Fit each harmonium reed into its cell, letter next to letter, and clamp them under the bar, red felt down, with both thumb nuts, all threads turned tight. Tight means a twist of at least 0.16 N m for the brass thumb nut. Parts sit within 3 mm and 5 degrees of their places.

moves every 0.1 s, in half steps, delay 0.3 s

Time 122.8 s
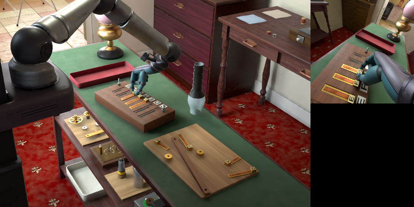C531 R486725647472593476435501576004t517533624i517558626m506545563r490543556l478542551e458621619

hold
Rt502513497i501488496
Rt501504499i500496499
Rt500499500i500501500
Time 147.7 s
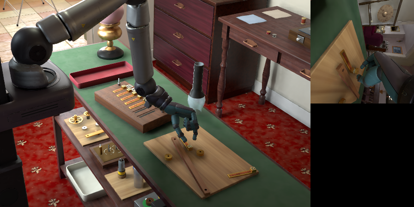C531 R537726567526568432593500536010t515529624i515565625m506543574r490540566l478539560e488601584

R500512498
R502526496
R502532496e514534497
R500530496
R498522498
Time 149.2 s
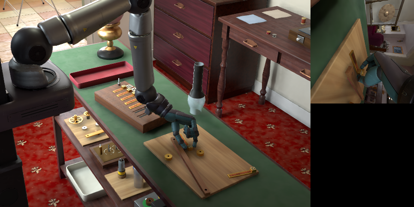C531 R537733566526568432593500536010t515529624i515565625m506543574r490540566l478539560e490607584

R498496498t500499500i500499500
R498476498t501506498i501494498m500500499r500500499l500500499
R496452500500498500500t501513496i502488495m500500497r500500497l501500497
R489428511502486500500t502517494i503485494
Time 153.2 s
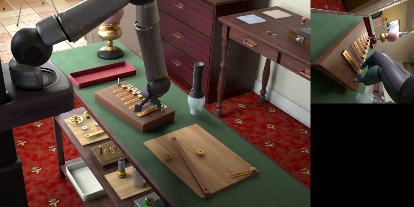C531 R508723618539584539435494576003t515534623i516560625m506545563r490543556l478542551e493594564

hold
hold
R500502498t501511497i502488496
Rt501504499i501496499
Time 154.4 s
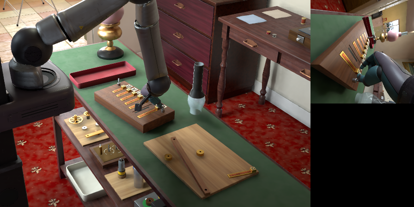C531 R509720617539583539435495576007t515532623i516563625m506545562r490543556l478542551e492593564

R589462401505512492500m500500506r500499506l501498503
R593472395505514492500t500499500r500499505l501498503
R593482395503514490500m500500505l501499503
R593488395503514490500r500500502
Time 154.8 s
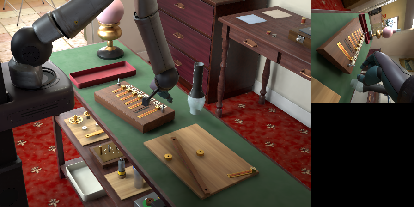C531 R520709606543582538439495579010t515530624i515565625m506543567r490541559l478541554e489584557

R593494395503514490500m500500502r500500502l500500502
R593496395503514490500m500500502
R593500395503516490500l500500502
R593504395503516490500e522542446
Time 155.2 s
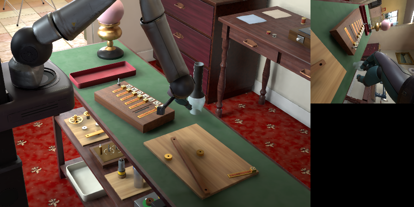C531 R536706588550578536445496584010t515529624i515565625m506543572r490540564l479539557e491584549

R593510397503516490500e522548446
R593514397501514490500e522554446
R593520397501514490500
R593524399501514490500
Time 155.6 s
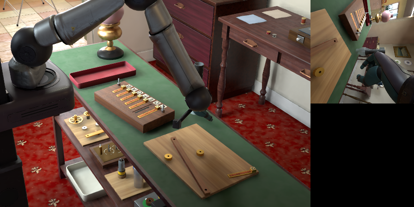C531 R553706571557575533453497588010t515529624i515565625m506543574r490540566l478539559e494590541

R591532401501514490500
R586540404501514490500
R579554412501514490500
R568564425501512490500
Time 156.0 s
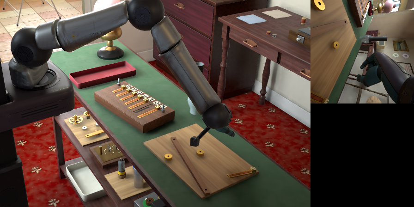C531 R570710553564571529460498592010t515529624i515565625m506543574r490540566l478539559e498600532

R548566447
R527558469
R509538487
R502518496500502498500
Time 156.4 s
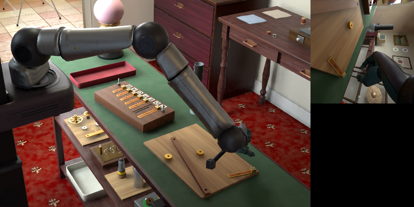C531 R584719538569568525467500594010t515529624i515565625m506543574r490540566l478539559e502618524

R498504498
hold
hold
hold
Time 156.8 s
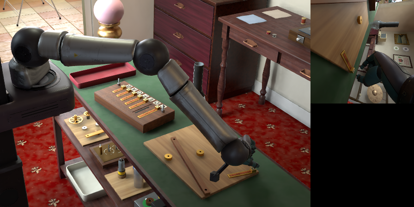C531 R587726535570567524468500595010t515529624i515565625m506543574r490540566l478539559e502628522

hold
hold
R498496504
hold
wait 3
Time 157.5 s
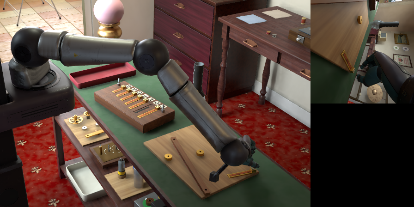C531 R587726536570567524468500595010t515529624i515565625m506543574r490540566l478539559e502628522

R498512498
R498524496498500498500
R498532496
R498528498
R496522500
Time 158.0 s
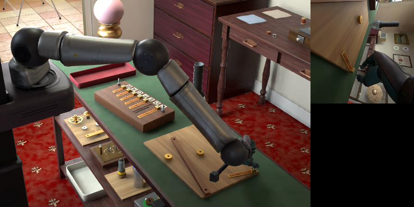C531 R587727536570567524468500595010t515529624i515565625m506543574r490540566l478539559e502629522

R496516500
hold
hold
hold
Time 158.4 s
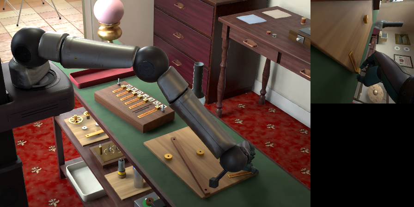C531 R587732535571567523468501595010t515529624i515565625m506543574r490540566l478539559e502634521

hold
Rt500504500i500495500
R498500502
Rt500504500i501494500
R498498502t500504500i501494500
Rt501504499i501495499
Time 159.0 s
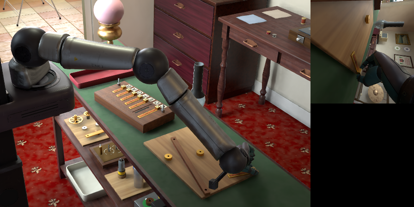C531 R587733535571567523468501595007t515531624i515563626m506543574r490540566l478539559e502635521

R498496500t501510497i501490496m500500498r500500498l500501498
R498478500t502516494i503484493m500500497r500500497l501500497
R496454504t502517494l501501497
R480430518500498502500t502517494i503483494m500500497r500500497l501501497e499418506
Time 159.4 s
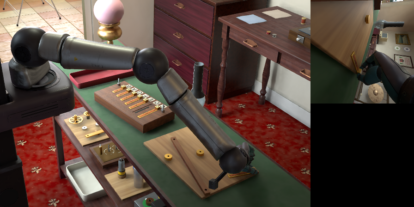C531 R587733535571567523468501595004t515532625i516560626m506543574r490540566l478539559e502635521

R462422538500496504500m500500497r500500497
R439426564500492504500m500500497l500500498
R423438583498490504500m500500497r500500497l500500498
R414452594497488506500
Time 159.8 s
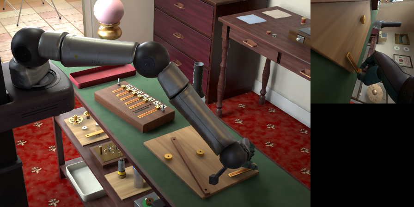C531 R586727536571567523468501595003t515533624i517559625m506543571r490540563l479540556e502628522

R410462595497486506500m500500497r500501497l500501498
R408470597497486506500
R407476599497486506500m500500497r500501498l500501498e480434542
R407480599497488508500
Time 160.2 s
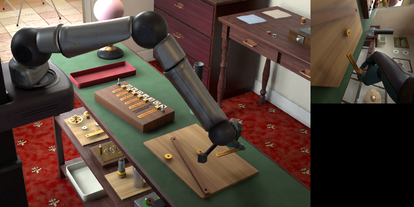C531 R575716548568569526464501593003t515533624i516559626m507544568r490540559l479540554e500609528

R407482599497488508500
R407484601499486508500m500501498r499501499
R405488599497486506500
R405492599497486506500
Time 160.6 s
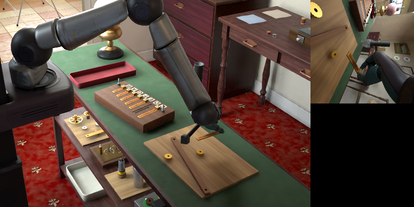C531 R559712565564571530457501590003t515533624i516559626m507544565r490541557l478541551e497597535

R405494599497488506500
R407496599497488506500e484474541
R407498601497486506500
R407500599497486506500
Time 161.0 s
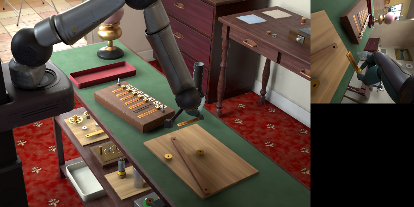C531 R543710582558574533450501587003t515533624i516559626m507545563r490542556l478541551e493589543

R405504599497486506500
R407508599497488506500
R408512597497488506500
R412518592497488506500
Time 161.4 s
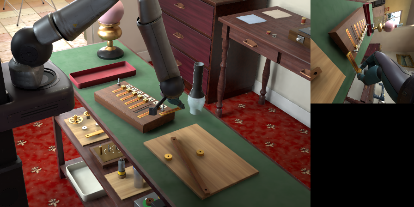C531 R525710601553577537443500582003t515533624i516559626m507545563r490542556l478541551e490584553

R421524582497488506500
R437530564498492504500
R457532544498494502500
R476524522
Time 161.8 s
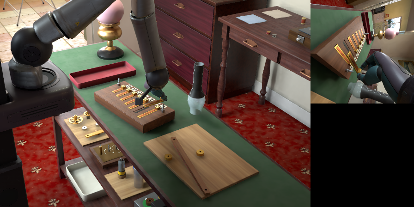C531 R511712616548579539438500578003t515533624i516559626m507545563r490542556l478541551e489585560

hold
hold
hold
hold
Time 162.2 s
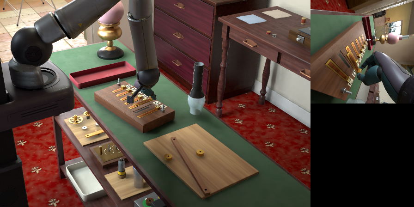C531 R503718625545580539434500575003t515533624i516559626m507545563r490542556l478541551e489589566

hold
hold
R500500496
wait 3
R498506498506498499500
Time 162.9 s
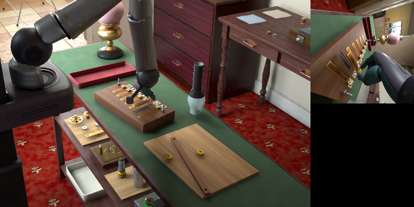C531 R502718625545580539434500575003t515533624i516559626m507545563r490542556l478541551e490589566

R498516498510498497500
R498522496510498497500
R498524498
R498520498
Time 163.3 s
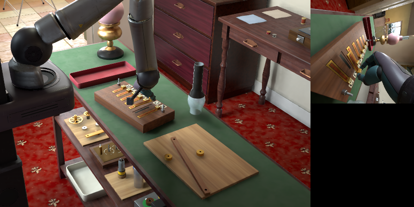C531 R503719625545579541434499575003t515533624i516559626m507545563r490542556l478541551e490590566

R498518498
R500512498
R498510498
hold
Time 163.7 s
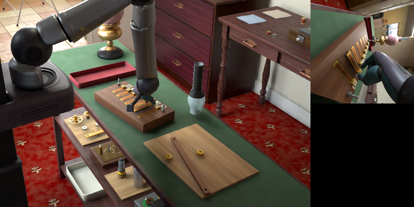C531 R503723625546577544433497574003t515533624i516559626m507545563r490542556l478541551e493595566

hold
Rt504516495r500501499
hold
hold
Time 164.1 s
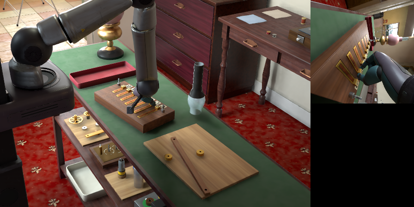C531 R503724625546577544433497574003t515534624i516559626m507545563r490542556l478541551e494597566

R500502500t502508498i501491497
Rt499500500i500500501r500499500
Rt500498500i500502500
R500496498t500496500i500504500
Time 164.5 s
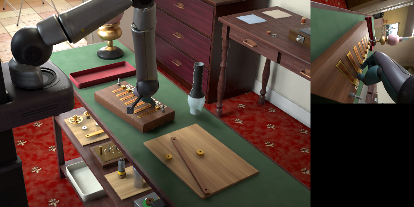C531 R503724625546577544433497574003t515534624i516559626m507545563r490543556l478541551e494597566

R500478498t501496500
R501456494500502500500t500497500e486462484
R506446477498516504500t500499500i499503500m500499503r500499502l500499501
R515450455493532507500m500500504r500499506l500499503
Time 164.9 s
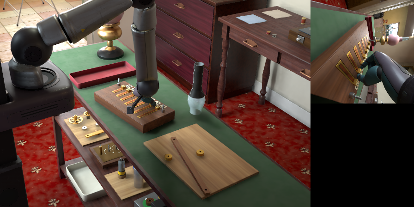C531 R503724625546577544433497574008t514531624i516562626m507545563r490542556l478541551e494597566

R523460436491546513500m500498506r500499506l501497504
R528470424490554517500i500500499m500500507l501499505
R533480417490560519500m500500505r500500502
R535486415492562519500t500499500m500501504r500500502l500500503
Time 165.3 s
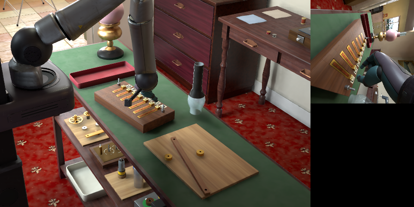C531 R505716619549580535445497584011t515529624i515566626m507544566r490541561l478540554e490587561

R535490413494562519500r500500502
R535490413496562520500m499500502r500500502l500500502
R535494411498562522500m499500502r500500502
R537496413498562522500
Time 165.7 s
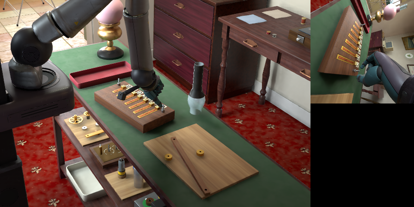C531 R510713606548586515474498596011t515529624i515566625m507544572r490540563l479539557e488582557

R537500413500562522500
R537500413502562520500m500500501
R537502411506562521500
R537504409508562519500
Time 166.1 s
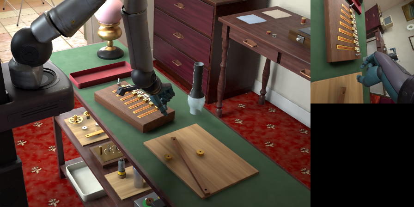C531 R516713591539592498510498599012t514528624i515566625m506543574r490540565l478539559e486579551

R537506409508562519500
R537508409510562519500
R537510409512562517500
R536514407514562516500
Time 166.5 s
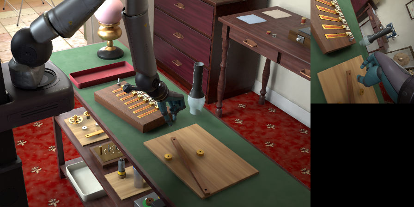C531 R523714573522597489549499587012t514528624i515566625m506543574r490540566l478539559e486578543

R536518407515560514500
R535524409515560514500
R533528417515556512500
R528532426513550507500
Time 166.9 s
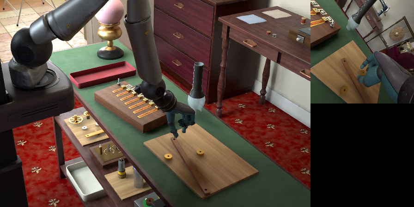C531 R529716560510599490575499567012t514528624i515566625m506543574r490540566l478539559e486579535

R520538444512538505500
R512540461508526503500
R506530479
hold
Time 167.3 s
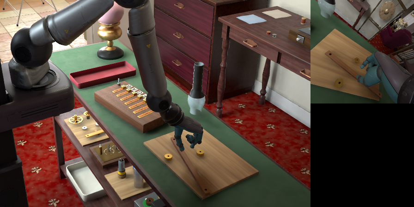C531 R534721546501600497592500540012t514528624i515566625m506543574r490540566l478539559e488584526

hold
hold
hold
hold
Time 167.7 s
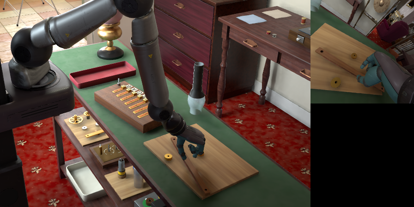C531 R536726543500600500595500532012t514528624i515566625m506543574r490540566l478539559e491589523

hold
R496498502
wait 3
R498512500500502500500
R498524500
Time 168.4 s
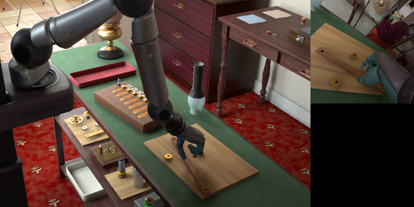C531 R536726543500600500595500532012t514528624i515566625m506543574r490540566l478539559e491589524

R500532500
R500528500
R498522500
R498514500
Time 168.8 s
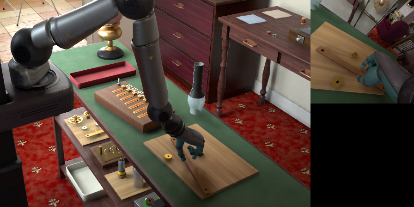C531 R535728543500600500595500531012t514528624i515566625m506543574r490540566l478539559e492590524

R498508502
hold
R498500500
hold
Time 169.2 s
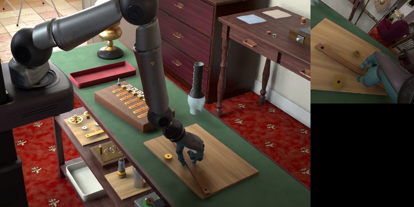C531 R536732543500600500595500531012t514528624i515566625m506543574r490540566l478539559e494594525

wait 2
Rt501504500i500496500
R498500502
hold
R498498500t500503500i500496500
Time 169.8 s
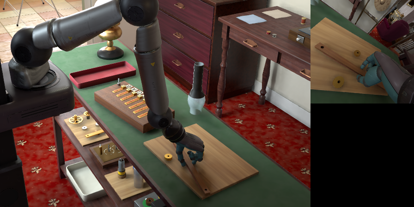C531 R536733543500600500595500531012t514528624i515566625m506543574r490540566l478539559e494595525

R498500500t500499500i500499500
R498496500t500506498i501493498m500500499r500500499
R498478500t501513496i502487495m500500497r500500497l501500497
R496452504t502518494i503484494
R487426525500498500500m500500497r500500497
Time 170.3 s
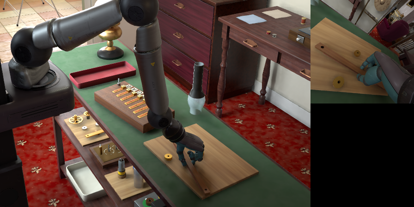C531 R536733543500600500595500531007t515531624i515562626m506543574r490540566l478539559e494595525

R475412552500494500500m500500497r500500497l501500498
R459414590500488500500i502485495m500500497l501501498
R446426619500486500500m500500497r500500497l500500498
R435442640500484500500m500500497l500500498
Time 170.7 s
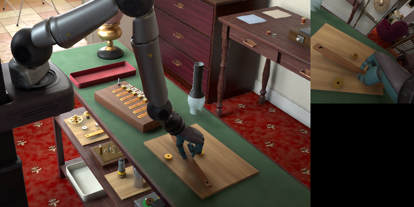C531 R535725545500600500595500532004t515533624i516560625m506544571r490540562l479539556e492589525

R431454648500482500500i502484494m500500497r500501497l500500498
R428464649500482500500
R428472651500480500500m500500497r500501498l500501498
R428480653500482500500
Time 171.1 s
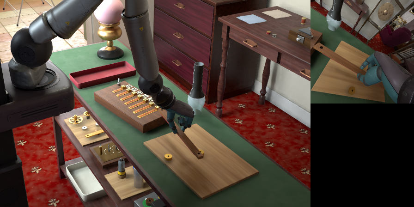C531 R526713565500600500592500539004t515533623i516560625m506544567r490540559l479540554e485576539

R430484654500480500500m500501497r499501498l500501499
R428490653502482500500
R430494654502480500500
R430500654502482500500e445508603
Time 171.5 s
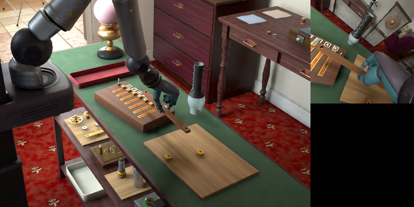C531 R514708591500600499587500549004t515533623i516560625m506544564r490541557l479541552e477571560

R430506650500482500500e441516601
R434514638500482500500e446522595
R441520621500484500500
R457526590502488500500
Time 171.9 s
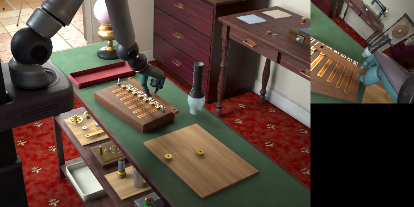C531 R502707617500600500581500559005t515533623i516560625m506545563r490542556l478541551e468571579

R472530559
R485522531502496500500
R495512514
hold
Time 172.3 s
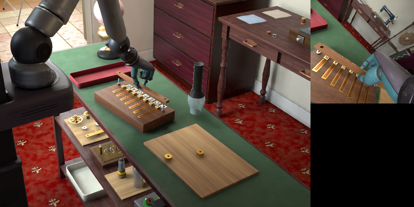C531 R492712638500600500575500566005t515533623i516560625m506545563r490542556l478541551e459576596

hold
hold
hold
hold
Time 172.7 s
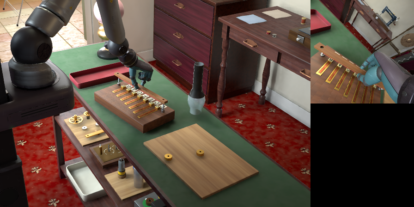C531 R491714640500600500575500566005t515533623i516560625m506545563r490542556l478541551e459578597

R501498494
hold
hold
R500498496
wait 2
R498500496500502498500
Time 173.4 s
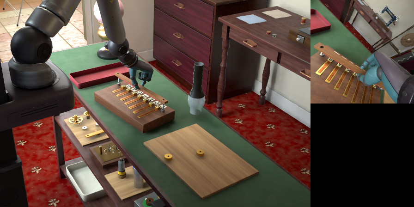C531 R491714639500600500575500566005t515533623i516560625m506545563r490542556l478541551e459578597

R498504496
R498508496500504498500
R500510496500502498500
R500510496
R500510496
R500514498
